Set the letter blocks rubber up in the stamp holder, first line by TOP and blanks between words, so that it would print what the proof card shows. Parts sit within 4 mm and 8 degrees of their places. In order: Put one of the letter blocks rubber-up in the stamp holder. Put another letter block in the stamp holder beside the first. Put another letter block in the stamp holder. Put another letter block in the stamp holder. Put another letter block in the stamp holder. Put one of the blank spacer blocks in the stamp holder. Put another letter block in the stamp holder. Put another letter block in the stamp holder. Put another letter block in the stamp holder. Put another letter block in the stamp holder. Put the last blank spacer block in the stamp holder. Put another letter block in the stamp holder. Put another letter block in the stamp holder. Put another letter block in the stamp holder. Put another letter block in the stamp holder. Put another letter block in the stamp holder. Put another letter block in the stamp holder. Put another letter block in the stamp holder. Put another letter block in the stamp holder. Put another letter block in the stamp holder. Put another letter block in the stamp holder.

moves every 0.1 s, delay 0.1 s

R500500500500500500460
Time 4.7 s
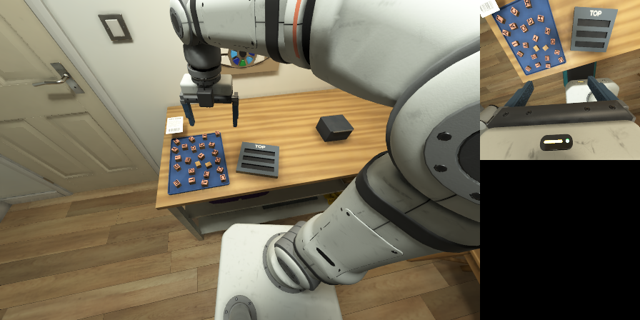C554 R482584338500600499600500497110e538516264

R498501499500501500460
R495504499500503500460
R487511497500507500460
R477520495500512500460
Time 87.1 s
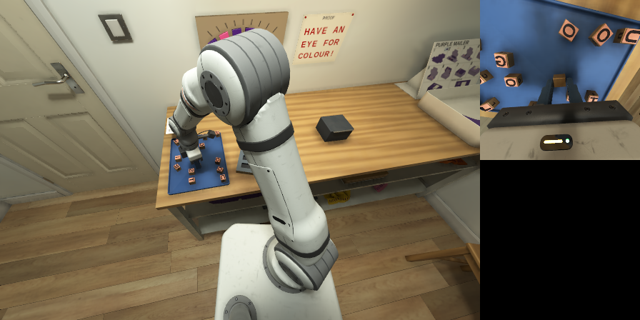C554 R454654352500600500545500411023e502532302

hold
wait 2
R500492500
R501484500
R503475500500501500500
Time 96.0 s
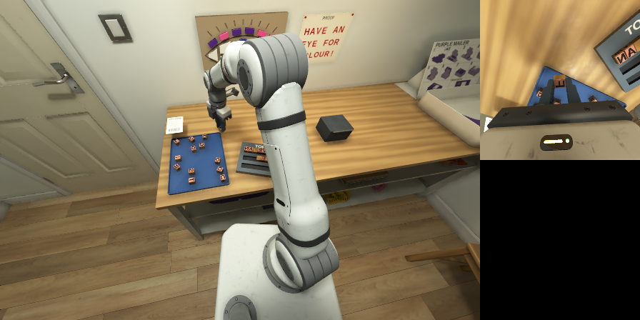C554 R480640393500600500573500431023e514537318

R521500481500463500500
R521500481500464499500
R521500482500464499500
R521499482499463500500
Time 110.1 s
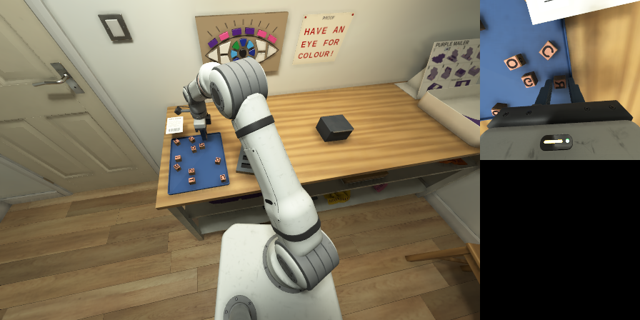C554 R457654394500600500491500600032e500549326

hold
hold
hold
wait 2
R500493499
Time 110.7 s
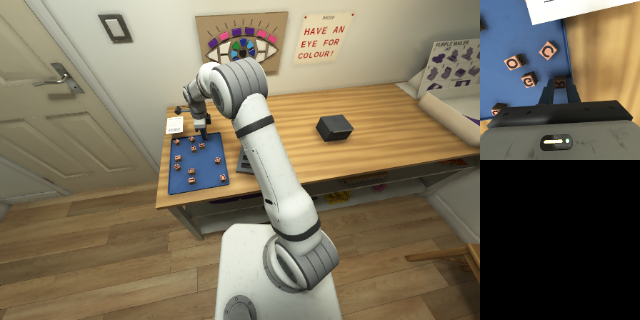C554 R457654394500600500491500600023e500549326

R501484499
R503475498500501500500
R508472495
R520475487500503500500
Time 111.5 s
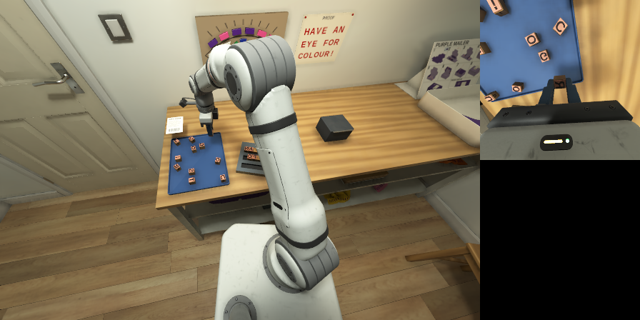C554 R469640386500600501498499600023e510536315

R545500470500507499500
R545500470500507499500
R544500470500507500500
R543503472499507500500
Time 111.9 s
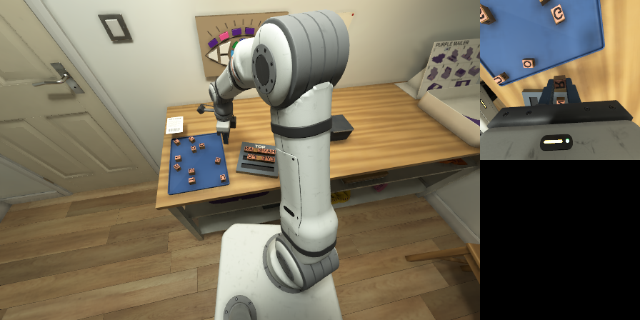C554 R488640374500600500509500600023e520527304

R539505474499505499500
R529508481500503499500
R519508488
R509507494500501500500
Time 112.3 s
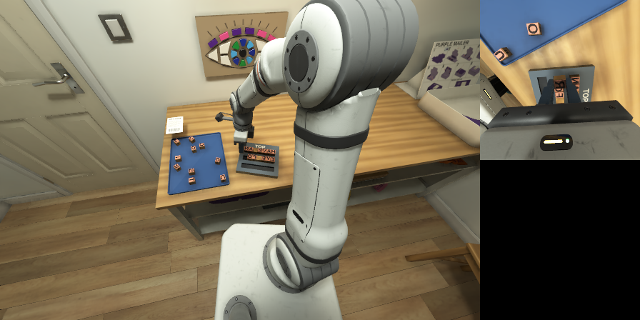C554 R504642363500600500516500599023e527523296

R503505498
R500503500
hold
hold
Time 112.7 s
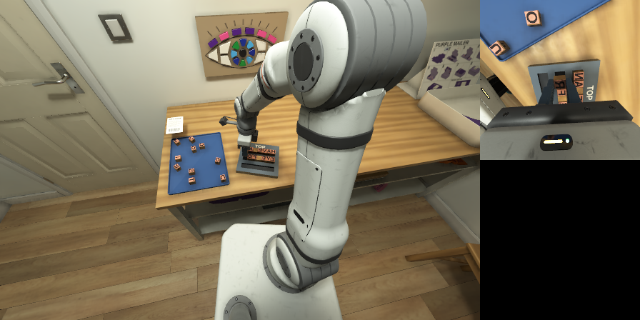C554 R506644361500600500517500599023e528523296

hold
R500507500
R500514500
R501515500
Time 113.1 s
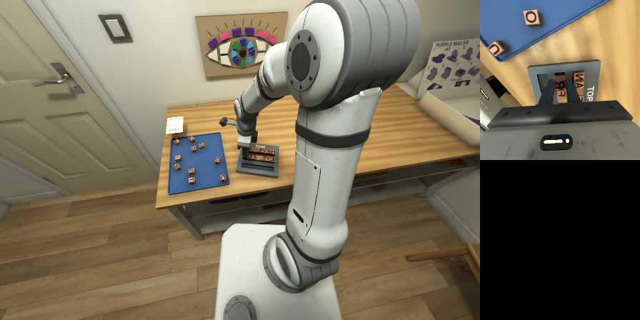C554 R506646361500600500517500599023e528523297

R501512500
R501510500
R500508501500500500510
R500505500500500500509
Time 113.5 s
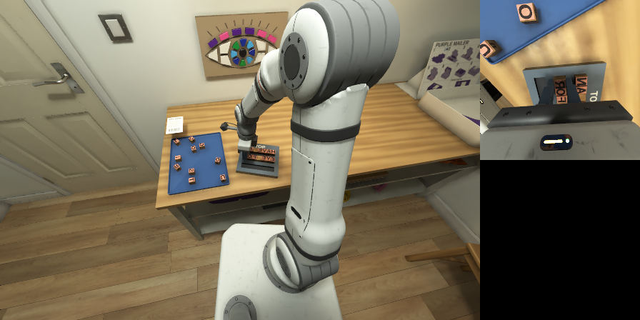C554 R507652361500600500517500599023e527525301

hold
hold
hold
hold
R500494500
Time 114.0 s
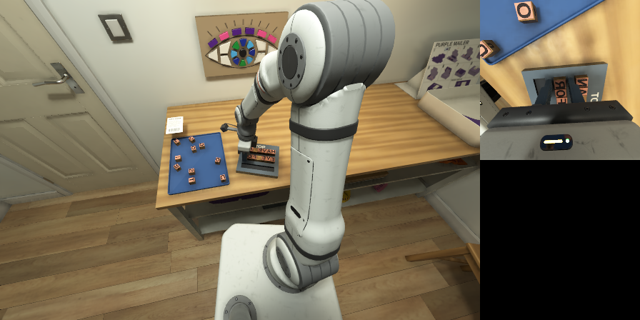C554 R507652361500600500517500599032e527525302

R499487500
R493480500500503500500
R484477500500507500500
R469479499500514500500
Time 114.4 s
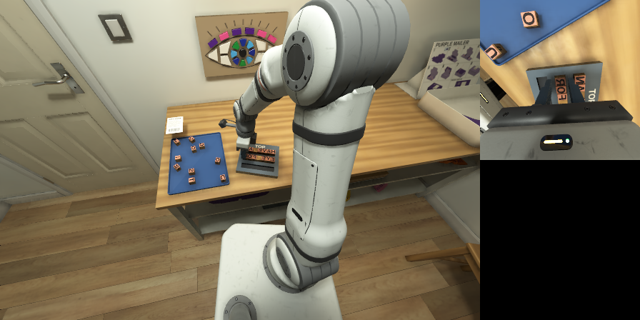C554 R505646362500600500520500598032e527524299

R455485499500521500500
R447493499500524500500
R445498499500525501500
R445500499500526501500
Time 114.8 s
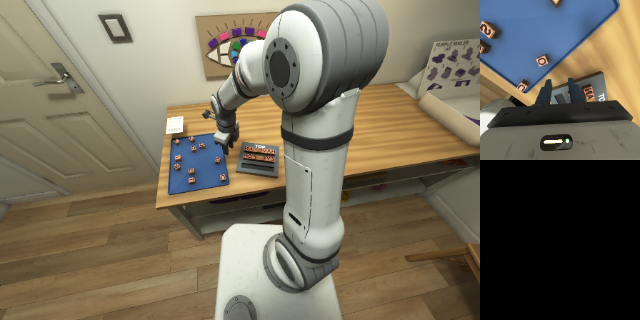C554 R486641361501600500548499588032e522524297

R445500499500526501500
R445501499499526501500
R444500499500526501500
R444500499500526500500
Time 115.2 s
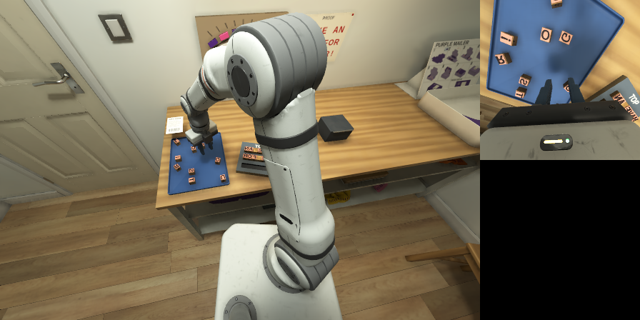C554 R462641361500600500577500563032e511528300

R445501499500525500500
R449504500500522501500
R453506499500518501500
R464507499500512501500
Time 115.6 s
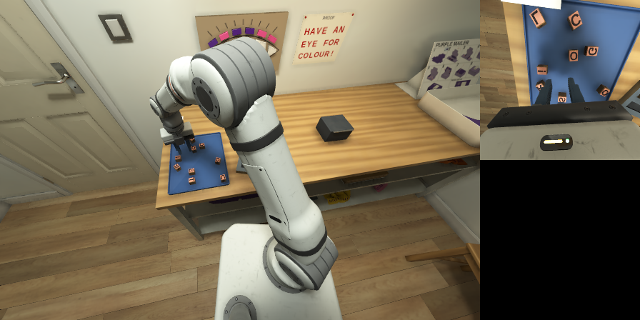C554 R440642361501600500594499534032e498535304

R477508499500506501500
R490507500
R496505500
R499503500500500500500
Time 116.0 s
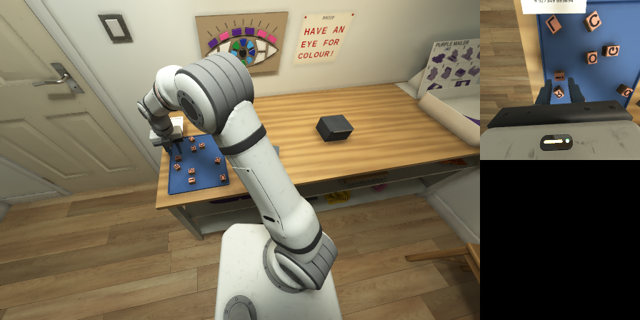C554 R431645360500600500597500526032e491540306

hold
hold
R501505499
R500511497500501500500
R500514497
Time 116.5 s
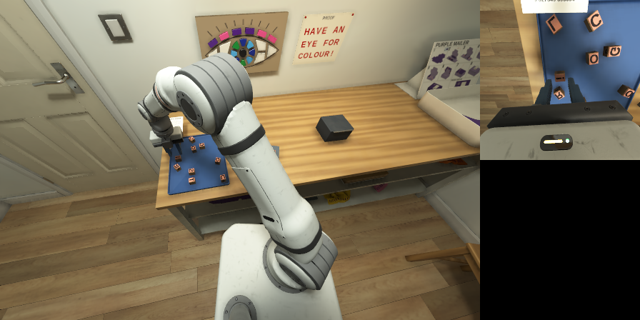C554 R431646360500600500597500526032e491541307

R500514499
R500512500
R500510500
R500506500
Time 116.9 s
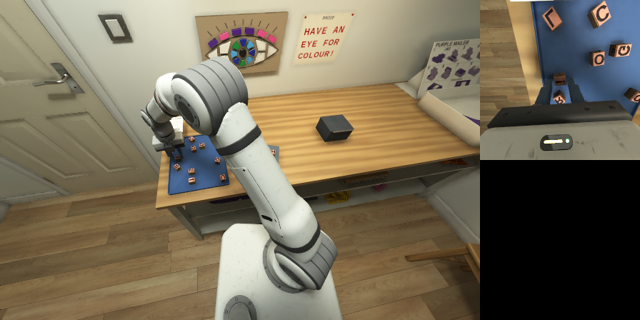C554 R431652359500600500597500525032e489543308

hold
hold
R500499500500500500468
hold
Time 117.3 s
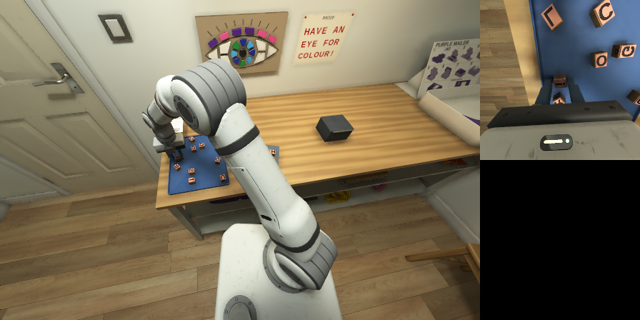C554 R431654360500600500597500525032e489543308

hold
hold
hold
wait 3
R500492500
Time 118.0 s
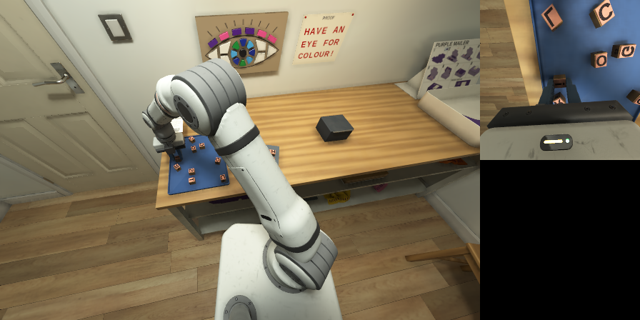C554 R431654360500600500597500525023e489543308

R501484500
R503475499500502500500
R508472499500506500500
R518475498500515500500
